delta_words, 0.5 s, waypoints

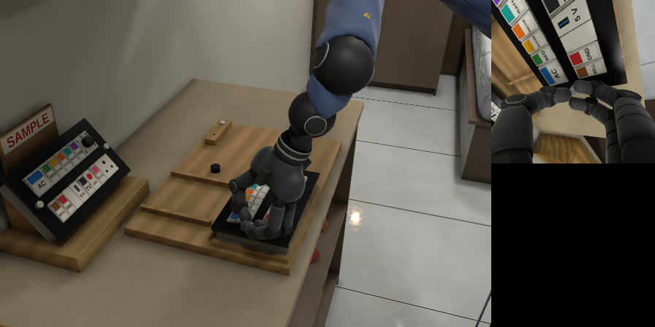R -1 613 741, -40 92 4, 61 30 -73, 0, tips 0 -14 159, 15 9 161, -15 4 159. Base. Camera 697, -1 54 84, 100 1 0

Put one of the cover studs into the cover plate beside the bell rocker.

R down 2t500502499i500495497m500499500 B500500500
